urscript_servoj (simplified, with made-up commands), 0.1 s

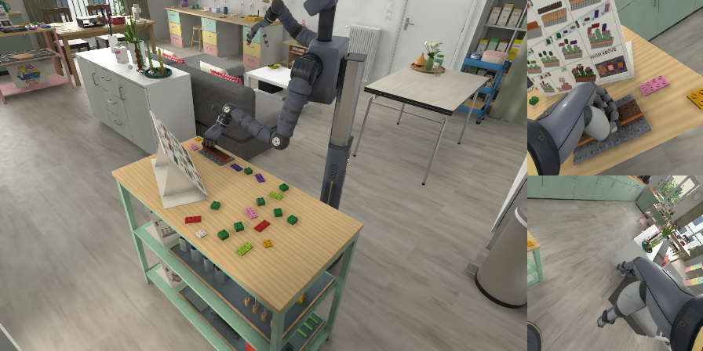R joints 93 44 -54 122 75 -111 67, 461 -167 464, 0 0 -100, 100 0 0, 96, tips 15 -12 123, 21 106 124, 4 106 125, -13 107 122, -28 104 102. L joints 8 15 -9 102 -17 -90 78, 517 326 37, 16 -8 -98, -38 -93 1, 0, tips 18 -42 106, 19 -56 107, 7 -44 74, -10 -40 66, -22 -39 60. Torso joints 828. Base. Camera -295 1599 893, 30 -76 -57, -92 -38 3
right: servoj([1.6291, 0.7674, -0.9379, 2.1256, 1.3071, -1.9452, 1.1755])
right: rq_move(0)
right: set_thumb([0.015, -0.012, 0.123])
right: set_index([0.021, 0.106, 0.124])
right: set_middle([0.004, 0.106, 0.125])
right: set_ring([-0.013, 0.107, 0.122])
right: set_little([-0.028, 0.104, 0.102])
left: servoj([0.1419, 0.2599, -0.1520, 1.7765, -0.2998, -1.5672, 1.3635])
left: rq_move(255)
left: set_thumb([0.018, -0.042, 0.106])
left: set_index([0.019, -0.056, 0.107])
left: set_middle([0.007, -0.044, 0.074])
left: set_ring([-0.010, -0.040, 0.066])
left: set_little([-0.022, -0.039, 0.060])
set_torso([0.828])
set_base([0.000, 0.000, 0.0000])

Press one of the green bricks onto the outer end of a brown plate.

right: servoj([1.6278, 0.7661, -0.9397, 2.1248, 1.3046, -1.9439, 1.1755])
left: servoj([0.1442, 0.2609, -0.1510, 1.7761, -0.2978, -1.5690, 1.3605])
left: set_thumb([0.019, -0.050, 0.100])
left: set_index([0.021, -0.046, 0.102])
left: set_middle([0.007, -0.044, 0.071])
left: set_ring([-0.010, -0.040, 0.063])
left: set_little([-0.021, -0.039, 0.057])
set_base([0.000, 0.000, -0.0001])
